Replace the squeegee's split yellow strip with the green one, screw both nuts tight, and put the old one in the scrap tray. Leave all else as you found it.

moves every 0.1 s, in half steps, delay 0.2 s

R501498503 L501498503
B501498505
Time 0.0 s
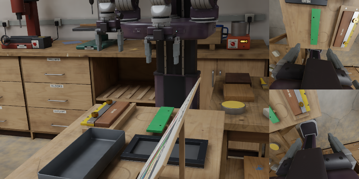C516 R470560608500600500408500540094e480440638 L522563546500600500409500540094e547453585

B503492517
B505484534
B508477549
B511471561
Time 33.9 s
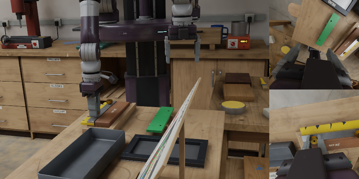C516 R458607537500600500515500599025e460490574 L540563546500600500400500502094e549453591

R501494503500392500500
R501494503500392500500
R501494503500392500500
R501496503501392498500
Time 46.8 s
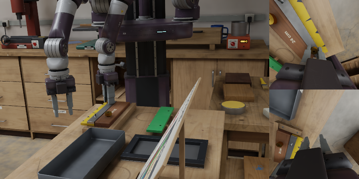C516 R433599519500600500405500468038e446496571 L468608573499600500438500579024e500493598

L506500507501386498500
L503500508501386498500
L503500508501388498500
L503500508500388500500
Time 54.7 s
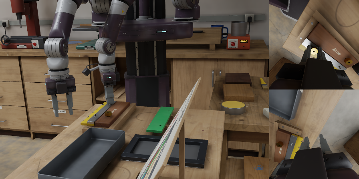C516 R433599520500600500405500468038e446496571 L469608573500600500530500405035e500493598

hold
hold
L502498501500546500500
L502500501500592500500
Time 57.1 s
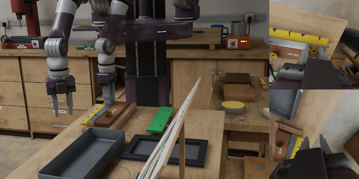C516 R433599520500600500405500468038e446496571 L468608573500600500539500592035e500493598

L504498502502614501500
L502498501500614500500
L501498503499614502500
L501498503499606502500
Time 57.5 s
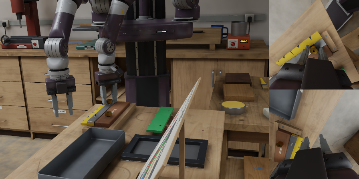C516 R433599520500600500405500468038e446496571 L468608573500600501595500533035e500493598

L504498502500568500500
L504498502500526500500
hold
L501498503500498500481
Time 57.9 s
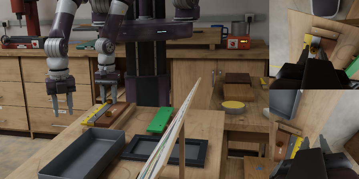C516 R433599520500600500405500468038e446496571 L468608573500600500596500473035e500493598

hold
hold
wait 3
L501498503500454500500
L501498503500408500500
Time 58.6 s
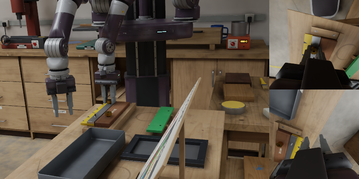C516 R433599520500600500405500468038e446496571 L468608573500600500596500473024e500494598

L501498503498388499500
L501498503498386499500
L501498503498386499500
L501498503500388500500
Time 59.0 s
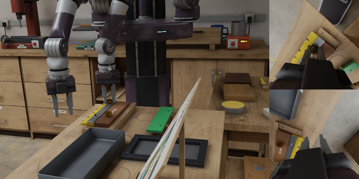C516 R433599520500600500405500468038e446496571 L468608573500600500597500525024e500493598

L501498503500386500500
L503498503500384500500
L503498503500386500500
L503498503500386500500
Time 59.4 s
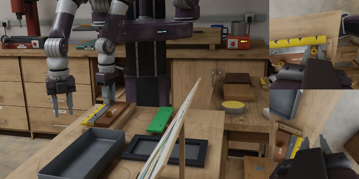C516 R433599519500600500405500468038e446496571 L468608573500600500547500588024e500493599

L503498503501386498500
L503498503501384498500
L503498503500386500500
L503498503500384500500
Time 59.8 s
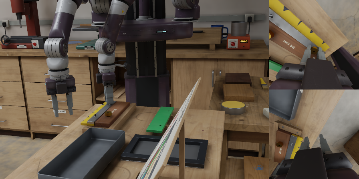C516 R433599519500600500405500468038e446496571 L468608573500600500466500594024e500493598

L503498503501386498500
L503498503501384498500
L503498503500386500500
L502498505498386499500
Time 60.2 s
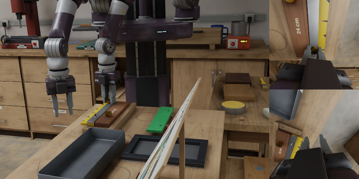C516 R433599519500600500405500468038e446496571 L468608573500600500408500538024e500493598

L502498505499384497500
L500498504500384500500
L500500504500386500500
L500500504500386500500
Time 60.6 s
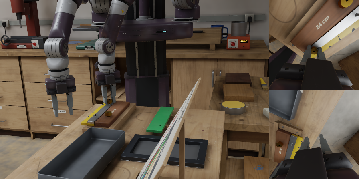C516 R433599519500600500405500468038e446496571 L468608573500600500409500458024e500493599

L501500503500386500500
L501500503500386500500
R501498503 L501500503500386500500
L501500503500392500511
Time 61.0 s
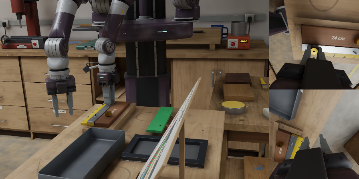C516 R433599520500600500405500468038e446496571 L468608573500600500471500404024e500493599

L501500503500432500500
L501498503500474500500
hold
L504498502500500500500
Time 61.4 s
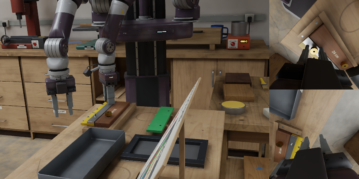C516 R433599520500600500405500468038e446496571 L468608573500600500539500408035e500494599

hold
hold
L501498503
hold
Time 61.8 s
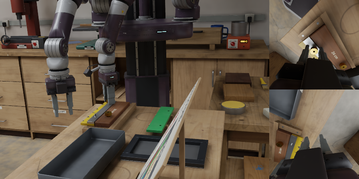C516 R433599520500600500405500468038e446496571 L468608573500600500541500409035e500493598

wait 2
L502498501500546500500
L502498501500592500500
L502498501500614500500
L503498503502616501500
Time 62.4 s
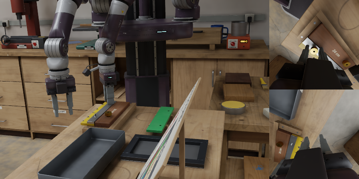C516 R433599520500600500405500468038e446496571 L468608573500600500520500402035e500494599

L503498503502614501500
L502498501501614503500
L502498501499614502500
L502498501500616500500
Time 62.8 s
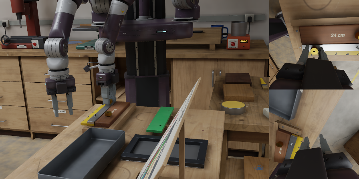C516 R433599520500600500405500468038e446496571 L468608574500600500442500419035e500494599

L501498503500616500500
L501498503502612501500
L503498503502614501500
L504498502500614500500
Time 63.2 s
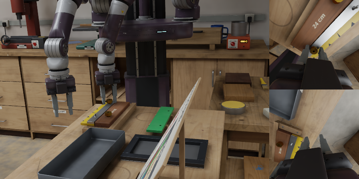C516 R433599520500600500405500468038e446496571 L468608573500600500401500489035e500494599

L504498502499614502500
L501498503499614502500
L501498503500614500500
L502498501500616500500
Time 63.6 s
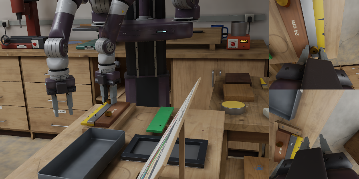C516 R433599520500600500405500468038e446496571 L468608573500600500425500566035e500493599

L502498501500614500500
L504498502500614500500
L503498503500616500500
L501498503500614500500
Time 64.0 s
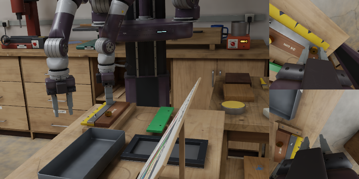C516 R433599520500600500405500468038e446496571 L468608573500600500498500600035e500494599

L501498503502616501500
L502498501501614503500
L502498501499612502500
L504498502499614502500
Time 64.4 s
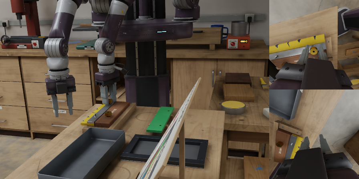C516 R433599520500600500405500468038e446496571 L468608574500600501573499568035e500494599

L503498503500614500500
L502498501500606500481
L501498503500568500500
L502496501499526502500
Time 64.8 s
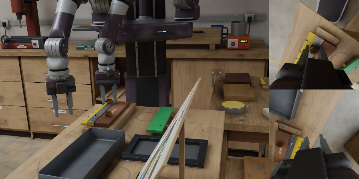C516 R433599520500600500405500468038e446496571 L468608574500600500600500493035e500494599

hold
hold
hold
hold
hold
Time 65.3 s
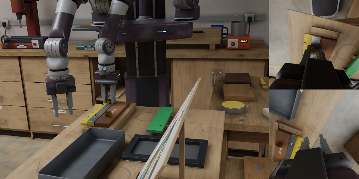C516 R433599520500600500405500468038e446496571 L468608573500600500596500472025e500493599

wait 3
L501494503500454500500
L501494503500408500500
L502496501500388500500
L502496501498384499500
L502496501498384499500
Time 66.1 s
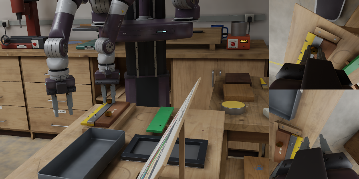C516 R433599520500600500405500468038e446496571 L468608573500600500600500504025e500493599

L501496503500386500500
L501494503500386500500
L503494503500386500500
L503496503500388500500
